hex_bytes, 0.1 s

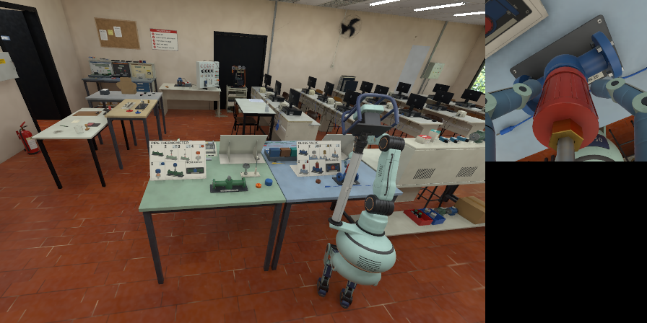R 943 834 1477, 0 100 0, 65 0 -76, 61, tips 0 -38 146, 33 19 146, -34 19 147. Base. Camera 1823, 3 49 87, 100 -7 0

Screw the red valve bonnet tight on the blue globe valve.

8008008007FF80155C92C800800800800800800800800800800800800
